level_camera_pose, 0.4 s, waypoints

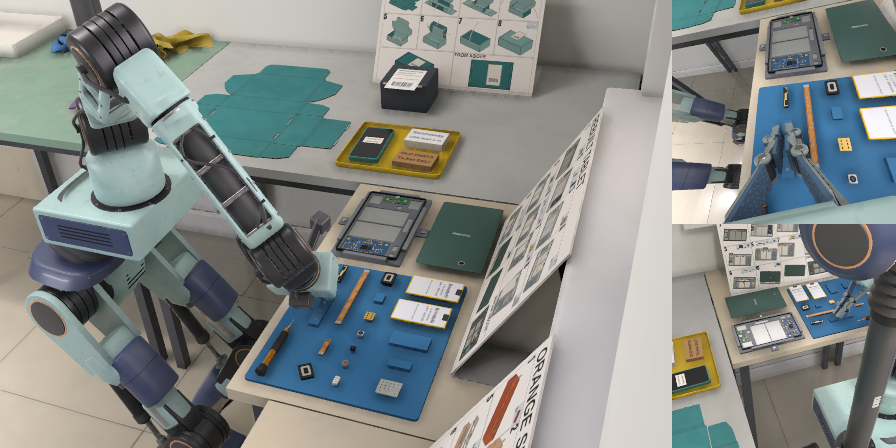R -86 821 991, 12 76 64, 98 0 -18, 5. Base. Camera 1642, -4 57 82, 100 8 0
R479705498512576564598500482005 B500500500

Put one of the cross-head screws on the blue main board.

R478705498539576552580500440007
